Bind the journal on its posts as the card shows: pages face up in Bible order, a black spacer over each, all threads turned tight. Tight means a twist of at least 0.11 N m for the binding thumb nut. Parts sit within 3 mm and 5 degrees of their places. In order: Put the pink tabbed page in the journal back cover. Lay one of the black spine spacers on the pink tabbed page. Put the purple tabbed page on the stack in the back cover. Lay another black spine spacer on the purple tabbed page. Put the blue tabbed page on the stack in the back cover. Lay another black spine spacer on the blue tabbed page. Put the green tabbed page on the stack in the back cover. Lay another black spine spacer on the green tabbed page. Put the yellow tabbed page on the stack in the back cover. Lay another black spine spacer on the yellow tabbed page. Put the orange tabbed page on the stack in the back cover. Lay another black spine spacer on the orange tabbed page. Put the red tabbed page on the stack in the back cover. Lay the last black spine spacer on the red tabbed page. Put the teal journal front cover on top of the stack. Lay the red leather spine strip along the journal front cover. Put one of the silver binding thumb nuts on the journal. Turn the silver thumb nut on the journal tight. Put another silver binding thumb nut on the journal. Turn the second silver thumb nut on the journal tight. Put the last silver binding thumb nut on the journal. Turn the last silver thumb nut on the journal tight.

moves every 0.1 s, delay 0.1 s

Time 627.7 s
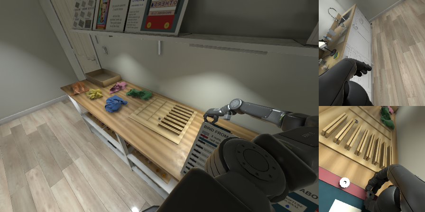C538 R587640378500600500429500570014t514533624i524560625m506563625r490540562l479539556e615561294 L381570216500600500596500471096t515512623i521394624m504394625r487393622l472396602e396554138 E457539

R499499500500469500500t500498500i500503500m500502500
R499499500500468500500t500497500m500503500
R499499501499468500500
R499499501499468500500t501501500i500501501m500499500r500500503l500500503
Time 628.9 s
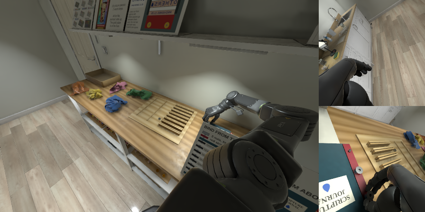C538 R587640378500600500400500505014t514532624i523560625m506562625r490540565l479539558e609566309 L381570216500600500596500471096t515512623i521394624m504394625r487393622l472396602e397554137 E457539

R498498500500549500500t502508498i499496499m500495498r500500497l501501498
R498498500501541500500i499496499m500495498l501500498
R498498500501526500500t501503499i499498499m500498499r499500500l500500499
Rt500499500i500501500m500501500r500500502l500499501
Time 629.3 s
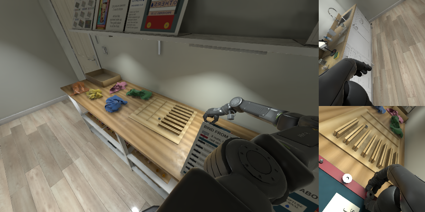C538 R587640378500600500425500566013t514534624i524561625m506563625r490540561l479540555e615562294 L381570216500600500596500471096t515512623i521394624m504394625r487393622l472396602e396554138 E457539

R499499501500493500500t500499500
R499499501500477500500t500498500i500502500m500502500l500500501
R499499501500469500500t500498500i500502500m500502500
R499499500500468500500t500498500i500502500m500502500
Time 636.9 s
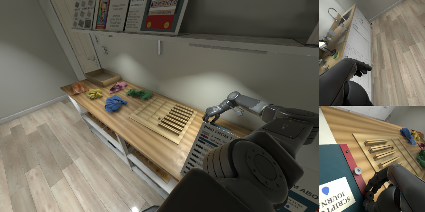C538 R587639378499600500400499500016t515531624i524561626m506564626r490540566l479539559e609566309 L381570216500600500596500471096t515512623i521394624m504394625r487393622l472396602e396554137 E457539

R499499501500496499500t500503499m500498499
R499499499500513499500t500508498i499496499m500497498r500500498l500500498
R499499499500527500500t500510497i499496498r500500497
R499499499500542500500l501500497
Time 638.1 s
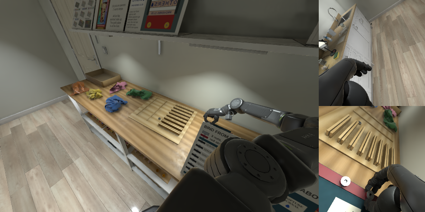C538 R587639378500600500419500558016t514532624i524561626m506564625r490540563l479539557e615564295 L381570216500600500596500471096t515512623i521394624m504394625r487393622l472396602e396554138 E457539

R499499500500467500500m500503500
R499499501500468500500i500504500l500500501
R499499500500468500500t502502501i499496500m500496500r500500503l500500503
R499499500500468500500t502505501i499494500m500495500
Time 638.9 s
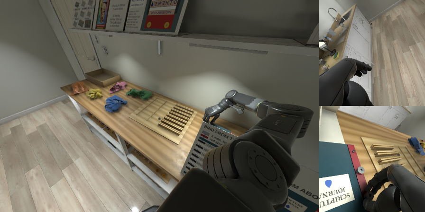C538 R587639378500600500401500490015t515531625i524560626m506562626r490540566l478539560e606565313 L381570216500600500596500471096t515512623i521394624m504394625r487393622l472396602e397554137 E457539

R500500499500527500500t501513496i499495498m500497498l501500497
R499500499500542500500t501510497m500497498r500500497l501501497
R498499500500551499500r500500497e520500452
R498498500500548500500t502509497m500495498r500500497l501500498
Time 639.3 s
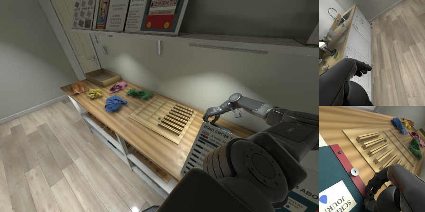C538 R587640378500600500405500532013t514533624i524560626m506563625r490540563l479539556e611566304 L381570216500600500596500471096t515512623i521394624m504394625r487393622l472396602e396554137 E457539

R498498500501538500500t501507498m500496499l500500498
R498499501501523500500t500503500i500498500m500498500r500500501l500500501
R498499501501508500500t500499500i500501500m500501500
R499499500500489500500t500499500i500502500
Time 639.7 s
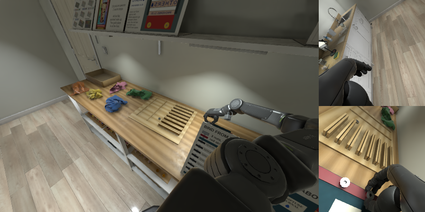C538 R587640378500600500429500570014t514532625i524560626m506563625r490540561l479540555e615563293 L381570216500600500596500471096t515512623i521394624m504394625r487393622l472396602e396554138 E457539

R500499500500475500500t500499500i500503500m500503500
R500499501500468500500t500498500i500503500m500503500
R499499501500468500500t500496500i500504500m500504500
R499499500500468500500t501496500i500504500r500500501
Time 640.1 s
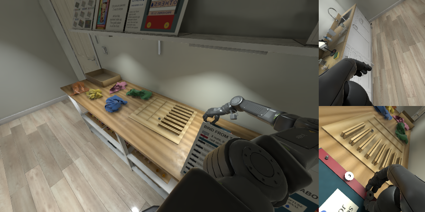C538 R587640378500600500410500543019t514531625i524563626m506566625r490540562l479540556e614567297 L381570216500600500596500471096t515512623i521394624m504394625r487393622l472396602e396554137 E457539

R499499500500469500500t501504500i500495500m500496500r500500504l500499503
R499499501499468499500t501506500
R499499501499470499500m500495500
R499499501500481500500t500501500m500494500
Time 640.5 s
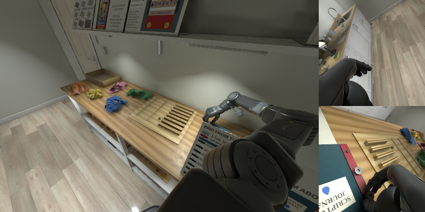C538 R587640378500600500400500501016t515532625i524561626m506564626r490540566l479539559e609567308 L381570216500600500596500471096t515512623i521394624m504394625r487393622l472396602e396554137 E457539

R499499500500496500500t500504499i499497499m500498499
R499499500500513500500t500509497i499494498m500497498r500500498l500501498
R499499499500527499500t501511497r500500497l501500497
R498499499500542500500l501501497
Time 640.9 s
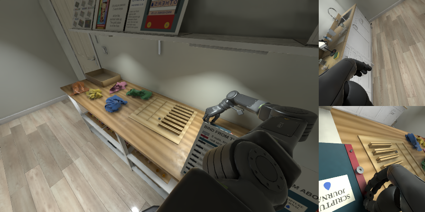C538 R588640378500600500400500501013t514533624i524559626m506563625r490540565l478539558e607567311 L381570216500600500596500471096t515512623i521394624m504394625r487393622l472396602e397554137 E457539

R498499500500551500500m500496498r500500497l501501497
R498498500500548500500t502510497m500495498r500500497
R498498500501538500500t502511496i498494498m500494498l500500498
R498499501501522500500t503512496i498493498r500500497l500500498
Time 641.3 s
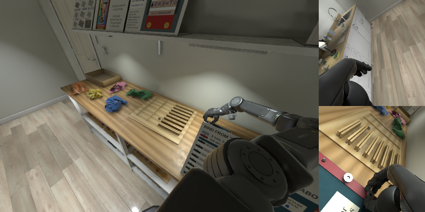C538 R587640378500600499420501560013t514534624i524559626m506563625r490540561l479540555e614566296 L381570216500600500596500471096t515512623i521394624m504394625r487393622l472396602e396554138 E457539

Rl500500498
R499498501500502500500r500501497l500501498
Rt502513496l500501498
hold
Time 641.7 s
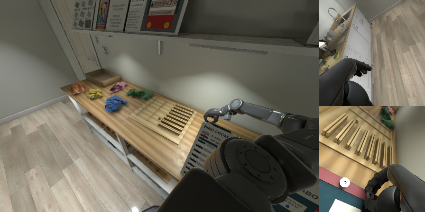C538 R587640378500600500429500570012t515533624i524559626m506562625r490541558l479541553e615563293 L381570216500600500596500471096t515512623i521394624m504394625r487393622l472396602e396554138 E457539

Rr499501498l500501499
Rt501506498i499496499m500497499r500500499
R499499500500501500500t501500500i500499500m500499500r500500501l500500501
R499499500500494500500t500499500i500501500m500501500
R499499500500481500500t500499500i500502500m500502500r500500501
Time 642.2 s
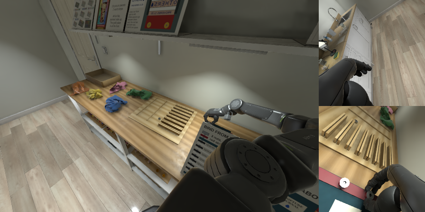C538 R587640378500600500427500569015t515532624i524560626m506563626r490541558l478541552e615563293 L381570216500600500596500471096t515512623i521394624m504394625r487393622l472396602e396554138 E457539

R500499500500471500500t500498500i500502500m500503500
R500499500500468500500t500497500i500503500m500503500
R500499500500468499500t500496500i500506500m500504500r500500502l501499502
R499499500500469499500i499505499r500499504l500499504
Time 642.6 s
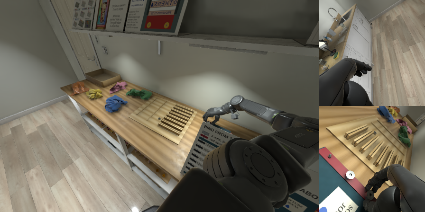C538 R587640378500600500408499538020t515530624i524563626m506566625r490541558l478541553e613567298 L381570216500600500596500471096t515512623i521394624m504394625r487393622l472396602e396554137 E457539

R499499500500469500500t500505500i499494499m500495500r500499508l501498507
R499499501499468500500i500493500m500495500
R499499501499475500500i500495500m500494500
Rt500501499m500499499
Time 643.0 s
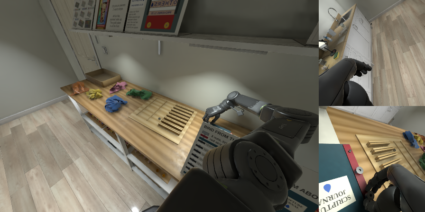C538 R588640378500600500400500496016t515532625i524560626m506564626r490540566l479539559e608567310 L381570216500600500596500471096t515512623i521394624m504394625r487393622l472396602e396554137 E457539

R499499500500505500500t500506498i499498498m500497498r500500499l500500499
R499499499500519499500t501511497i499495498m500496498r500500497l500500497
R499499499500534499500t501512496i499494498m500495498
R498499499500548499500m500494498r500500497l501500497
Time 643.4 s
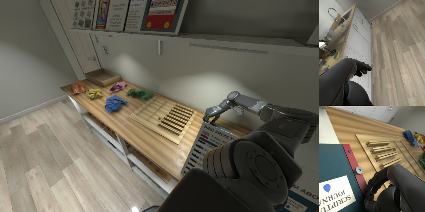C538 R588640378500600500401500514013t514534624i524560625m506564625r490540564l479539557e610567306 L381570216500600500596500471096t515512623i521394624m504394625r487393622l472396602e397554137 E457539

R498499500501552500500t502511497r500500497l501501497
R498498500501545500500
R498498500501530500500t501505499i499497499m500497499r500500499l500500499
R499499501501516500500t500499500i500499500m500499500r500500502l500499502
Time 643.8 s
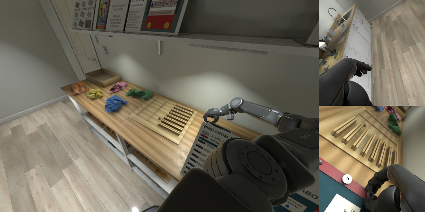C538 R587640378500600500424500565013t514534624i524560625m507564625r491540561l479540555e615565295 L381570216500600500596500471096t515512623i521394624m504394625r487393622l472396602e396554138 E457539

R499499501500499500500i500501500m500501500
R500499500500481500500t500499500i500502500m500502500
R500499500500471500500t500498500i500503500m500502500
R499499501500468500500t500497500i500503500m500503500
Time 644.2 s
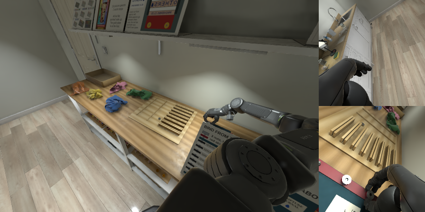C538 R588640378500600500419500558017t514532624i524562625m507566625r491540563l479539557e615564294 L381570216500600500596500471096t515512623i521394624m504394625r487393622l472396602e396554138 E457539

R499499501500468500500
R499499500500468500500i500503500
R499499500500468500500t501504500i500495500m500495500r499500503l500500503
R499499501499468500500
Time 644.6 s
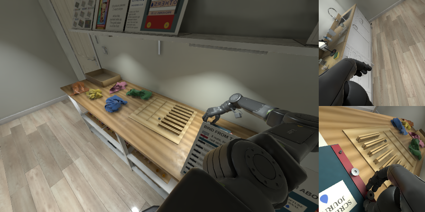C538 R588640378500600501402500517022t514530624i524565625m507568625r491540563l479539557e611567303 L381570216500600500596500471096t515512623i521394624m504394625r487393622l472396602e396554137 E457539

R499499501499475500500m500494500
Rt501500500i499499500m500499500
R499499500500505499500t500505498i499498499m499498498r500500499l500500499
R499499499500520499500t500510497i499496499m499496498r500500497l501500497
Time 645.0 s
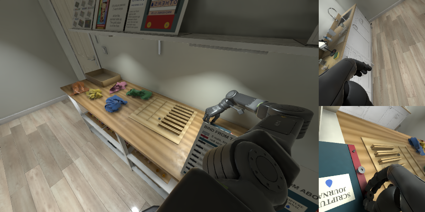C538 R588640378499600500400499491016t516532624i524560626m507564626r490540566l479539560e606566313 L381570216500600500596500471096t515512623i521394624m504394625r487393622l472396602e397554137 E457539

R499499499500535500500i499496498
R498499500500548500500t500507498i499497499r500500497l501501497
R498499500501550500500i499497499r500500497l501500497
R498498500501543500500t501508498i499495499m500494498
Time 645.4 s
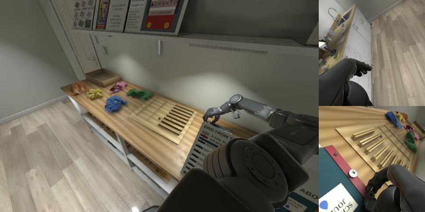C538 R587640378500600499409500542013t514534624i524560625m506564625r490540563l479539556e612567301 L381570216500600500596500471096t515512623i521394624m504394625r487393622l472396602e396554137 E457539

R498498501501530500500t501504499i500497499m500497499r500500499l500500499
R499499501500516500500t501500500i500500499m500499500r500500502l500500501
R499499501500499500500t500499500i500502500m500501500r500500502
R500499501500481500500t500498500i500503500m500502500l500500502
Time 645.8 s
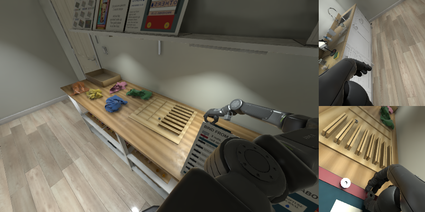C538 R587640378500600500428500569015t515533624i524560625m506565626r490540563l479539556e616563293 L381570216500600500596500471096t515512623i521394624m504394625r487393622l472396602e396554138 E457539

R500499501500470500500t500498500i500503501m500503500
R500499501500467500500t500497500i500503500m500503500
R499499501500468500500m500502500
R499500500500469500500t500497500i500503500m500500499r500500501l500500501
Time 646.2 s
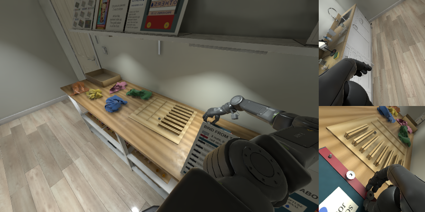C538 R588640378500600500408500538020t515530624i524563625m506568626r490540563l479539557e613567298 L381570216500600500596500471096t515512623i521394624m504394625r487393622l472396602e396554137 E457539

R499499500500469500500t500504500i500496500m500494499r500501503l500500503
R499499500499468500500t500504501m500495500
R499498501499475500500
R499499501500488499500t500499500i500499500m501500500
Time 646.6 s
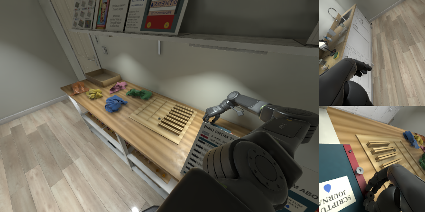C538 R588640378499600500400499493015t515532625i524560625m506563625r490541566l478539560e607566312 L381570216500600500596500471096t515512623i521394624m504394625r487393622l472396602e396554137 E457539

R499499500500505499500t500504498i499499499m500499499r500500499l501500499
R499499500500519499500t500509497i499496499m500496498r500500497l501500497
R499499499500534500500t501513496i499495498m500495498
R498499499500548500500t501511497m500494498r500500497l501500497e520505454
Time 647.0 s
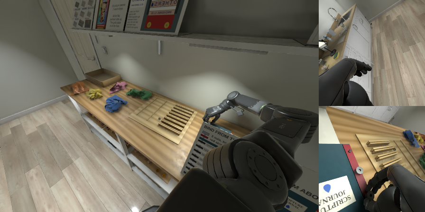C538 R588640378500600500401500514013t515534624i524560625m506563625r490541564l479539557e610567306 L381570216500600500596500471096t515512623i521394624m504394625r487393622l472396602e397554137 E457539

R498499500500552500500i499495499r500500497l501500497
R498499500501544500500m499493498
R498499501501530500500t501505499i500498500m500496499r500500499l500500499
R499499501501516500500t500500499i500500499m501500500r500500502l500500502
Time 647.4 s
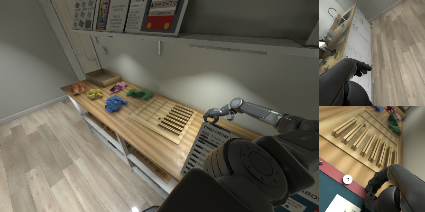C538 R587640378500600500424500565012t515534624i523559625m506564625r490540561l479539555e615566294 L381570216500600500596500471096t515512623i521394624m504394625r487393622l472396602e397554137 E457539

R500499501500499500500t500499500i500501500m500501500r500500502l500500502
R500499500500481500500t500499500i500502500m500502500
R500499500500470500500t500498500i500502500m500502500
R499500501500468500500t500497500i500502499m500503499
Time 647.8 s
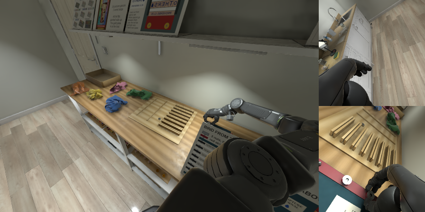C538 R588640378500600500419500558016t515533624i524562625m506565625r490540563l479539557e615566294 L381570216500600500596500471096t515512623i521394624m504394625r487393622l472396602e397554137 E457539

R499500501500468500500t500498500i500502499
R499499501500469500500t500498500i500502500m500501500
R499498500500468500500t501503501i500498501m500495501r500500503l500500503
R499499500500468499500i500498501m500491501
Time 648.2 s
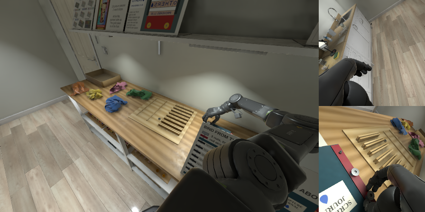C538 R588640378500600501402499518021t514530624i524564625m507568625r490540563l479539557e611569303 L381570216500600500596500471096t515512623i521394624m504394625r487393622l472396602e397554137 E457539

R499499501500475499500i500497501m500495500
Ri500498500
R499499500499504500500t499506498i499498499m500498498
R499499499499520500500t499510497i499496499m499495498r500500497l500500497
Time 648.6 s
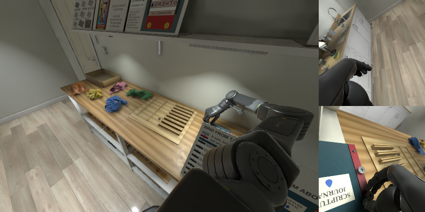C538 R588640378500600501400500491015t516532625i524561626m507563626r490540566l479539560e607567312 L381570216500600500596500471096t515512623i521394624m504394625r487393622l472396602e397554137 E457539

R499499499500535500500t499507497i499498499m499497498l501500497
R498499499500548500500t500505498
R498499500500551500500t501506498m500495498r500500497l501501498
R498498500501544500500t501507498i500498499l500500498
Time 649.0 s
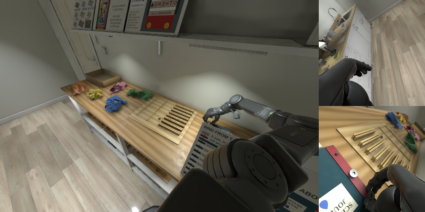C538 R587640378500600499409500541013t514534624i523560625m506564625r490540563l479539557e612568301 L381570216500600500596500471096t515512623i521394624m504394625r487393622l472396602e397554137 E457539

R498498501501530500500t501508498i500497499m500493498r500500497l500500498
R499498501501515500500t501509498i500496499r500500497l500500498
Rt501510497m500492497l500501498
Rt501507498i500498500m500494498r500501497l500501498
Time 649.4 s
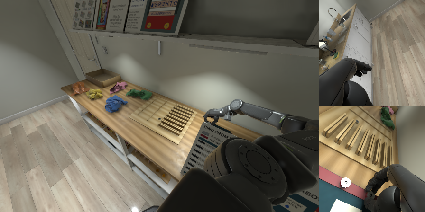C538 R587640378500600500429500570012t515534624i524559625m506563626r491540559l479540554e616564292 L381570216500600500596500471096t515512623i521394624m504394625r487393622l472396602e397554137 E457539

R499499500l500501498
Rt500505498i499499499m499495498
R499499500500501500500t500502499i500499499m500498499r500500501l500500501
R499499500500500500500t500499500i500501500m500501500
R500499500500488500500t500499500i500501500r500499501
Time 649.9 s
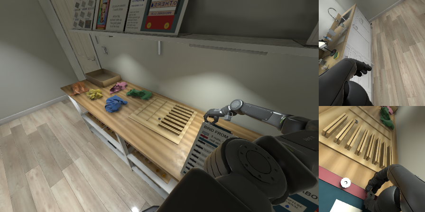C538 R587640378500600500429499571013t515534624i524560625m506564626r491541557l479541552e616564292 L381570216500600500596500471096t515512623i521394624m504394625r487393622l472396602e397554137 E457539

R500499500500475499500t500498500i500502500m500502500
R500499501499468500500t500497500i500502500m500502500
R500499501499468500500t500496500i500504500m500504499
R500499501500469500500i500503500m500503500
